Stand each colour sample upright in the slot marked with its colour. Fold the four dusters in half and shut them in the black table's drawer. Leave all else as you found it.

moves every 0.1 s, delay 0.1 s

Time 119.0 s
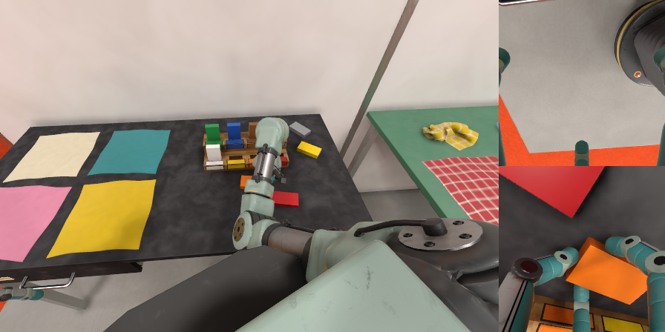C549 R515658368495600501400495506039t500488649i531517649m469517649e506621303 L376625263500600500588499548142t500582647i571459647m429459647e361551195 E472549

Rt500501496
Rt500494497m511495498
Rt500494496i489496498m511497498
Rt500495495m510498498
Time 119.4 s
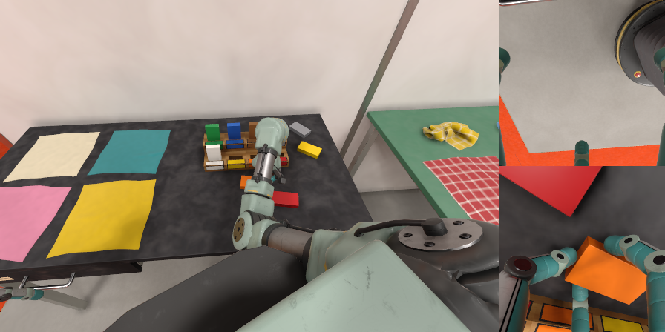C549 R515658368495600501400495506040t500485646i531515649m470515649e506621302 L376625262500600500588499548142t500582647i571459647m429459647e362551195 E472549

Rt500503501
hold
hold
R502497499
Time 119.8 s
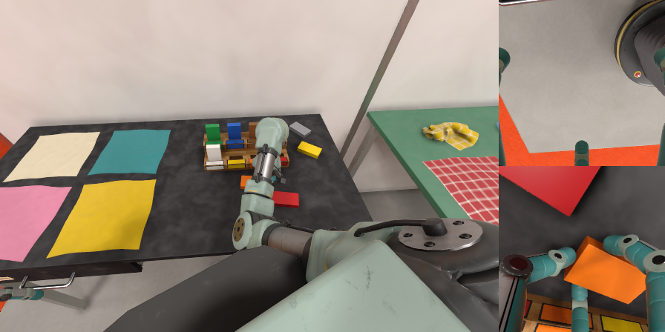C549 R515658368495600501400495506039t500485647i531515649m470514649e506621302 L376625262500600500588499548142t500582647i571459647m429459647e362551195 E472549

R502492499t500503500
R502483499t500504499
R501474500
R500465502503496496500
